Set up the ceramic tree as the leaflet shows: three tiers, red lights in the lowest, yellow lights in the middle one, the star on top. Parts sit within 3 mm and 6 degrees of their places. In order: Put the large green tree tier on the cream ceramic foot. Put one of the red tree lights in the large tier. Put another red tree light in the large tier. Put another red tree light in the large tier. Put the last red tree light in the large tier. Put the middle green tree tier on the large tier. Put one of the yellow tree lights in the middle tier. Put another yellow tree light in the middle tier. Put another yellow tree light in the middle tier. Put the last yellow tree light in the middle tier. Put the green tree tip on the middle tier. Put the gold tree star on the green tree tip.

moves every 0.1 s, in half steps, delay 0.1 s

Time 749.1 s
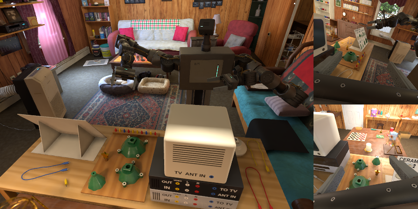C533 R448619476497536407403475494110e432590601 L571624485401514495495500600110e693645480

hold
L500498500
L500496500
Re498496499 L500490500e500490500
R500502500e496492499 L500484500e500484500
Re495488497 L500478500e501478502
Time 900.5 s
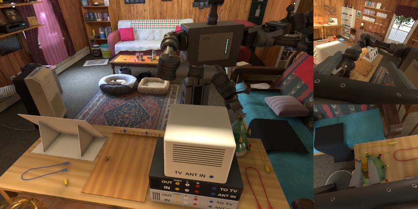C533 R610654450558581496493500400027e510582451 L619555483405514471471500596110e732584523

hold
hold
R496492501
R490480501
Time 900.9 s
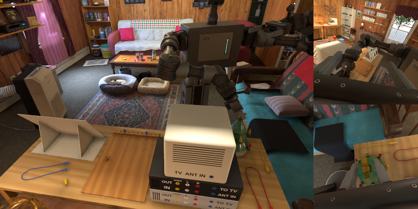C533 R610654450558581496493500400040e509582451 L619555483405514471471500596110e732584523

R471460502
R449444503
R428436505e431446513
R414442505
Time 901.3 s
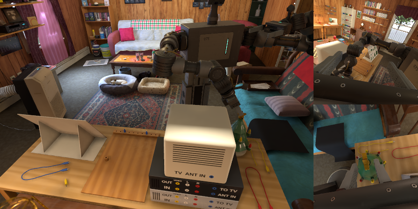C533 R602645451558581496492500400040e501575452 L619555483405513471471500596110e732584523

R418456506
R437472504
R463482503
hold
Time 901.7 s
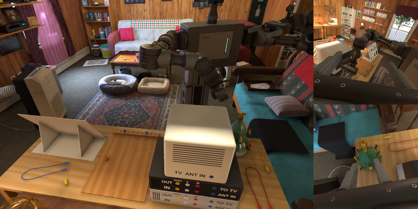C533 R589638452559581496492500400040e488570456 L619555483405514471471500596110e732583524

hold
hold
hold
hold
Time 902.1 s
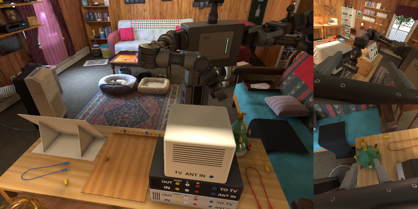C533 R589638452558581496493500400040e488570456 L619555483405514471470500596110e732583524

hold
R500500500498500501500
hold
hold
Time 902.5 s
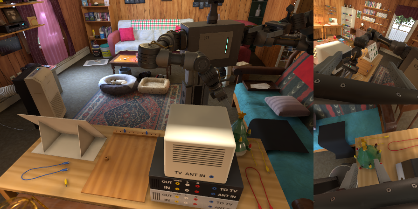C533 R589638452558581495493500400040e488570456 L619555483405514471471500596110e732583524

hold
hold
hold
hold
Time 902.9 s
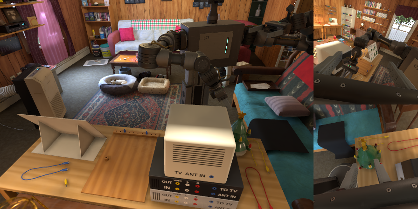C533 R589638452558581495493499400040e488570456 L619555483405514471471500596110e732583524

hold
hold
hold
